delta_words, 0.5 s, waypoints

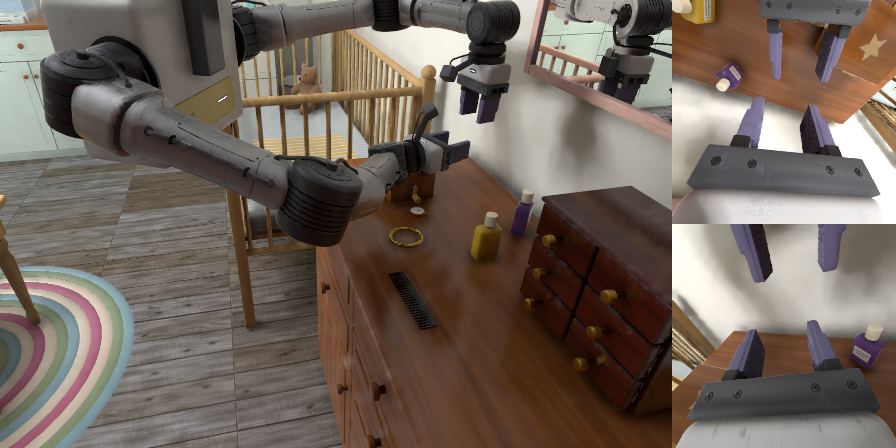R 252 396 933, 86 0 51, 51 0 -86, 54. L 292 323 932, 0 100 1, -40 -1 92, 46. Base. Camera 557, 0 54 84, 100 0 0

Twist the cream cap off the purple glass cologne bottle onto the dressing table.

R right 31 down 2 near 32 cw 13 open 27 L right 30 down 17 near 29 ccw 15 B500500500
